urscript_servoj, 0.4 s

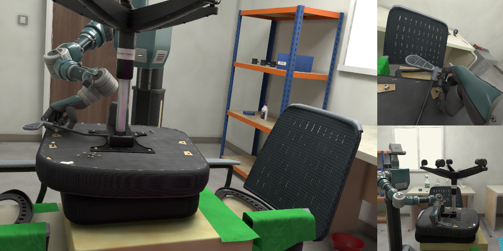R joints 63 -1 -83 70 22 -110 142, 597 61 823, 32 1 -95, 30 -95 10, 2, tips 10 34 106, 25 58 108, 6 44 73, -10 40 66, -22 39 59. Torso joints 672. Camera 1526 888 1144, -91 -37 -21, -40 91 11
servoj([1.0983, -0.0158, -1.4573, 1.2259, 0.3857, -1.9279, 2.4743])
rq_move(249)
set_thumb([0.010, 0.034, 0.106])
set_index([0.025, 0.058, 0.108])
set_middle([0.006, 0.044, 0.073])
set_ring([-0.010, 0.040, 0.066])
set_little([-0.022, 0.039, 0.059])
set_torso([0.672])

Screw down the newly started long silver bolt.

servoj([1.1012, -0.0223, -1.4574, 1.2144, 0.3839, -1.9185, 2.4669])
rq_move(255)
set_thumb([0.013, 0.042, 0.104])
set_index([0.023, 0.049, 0.107])
set_middle([0.006, 0.044, 0.074])
set_ring([-0.010, 0.041, 0.065])
set_little([-0.022, 0.040, 0.059])
